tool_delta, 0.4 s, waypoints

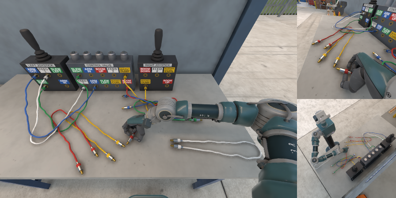R -77 506 228, -23 88 -41, -85 2 53, 12, tips 18 28 106, 17 66 108, 7 44 74, -10 40 66, -22 39 60. Base. Head 0 47. Camera 516, 0 73 68, 100 0 0

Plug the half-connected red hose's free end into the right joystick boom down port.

R497500515500500500501t500499500i500500500m500499499r500500500l500500500 B500500500
